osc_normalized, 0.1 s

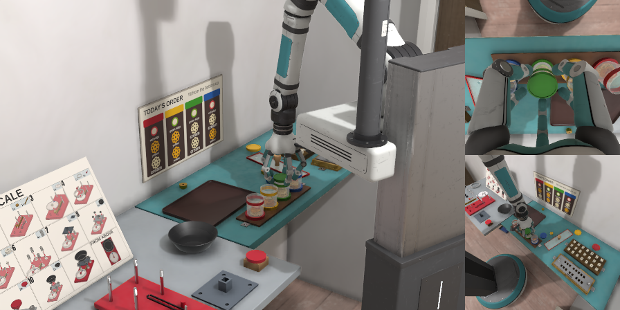R 470 29 80, 0 0 -100, 53 85 0, 62, tips 0 -39 146, 37 -12 147, 23 32 146, -23 32 146, -37 -12 146. Base. Camera -1065 1154 971, 78 -48 -40, -53 -85 -1

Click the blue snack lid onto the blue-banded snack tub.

[0.004, -0.002, 0.026, 0.000, 0.000, 0.000, 0.20, 0.000, -0.017, 0.000, 0.013, -0.004, 0.001, 0.008, 0.011, 0.001, -0.006, 0.009, 0.000, -0.008, -0.004, 0.000, 0.000, 0.000, 0.000]
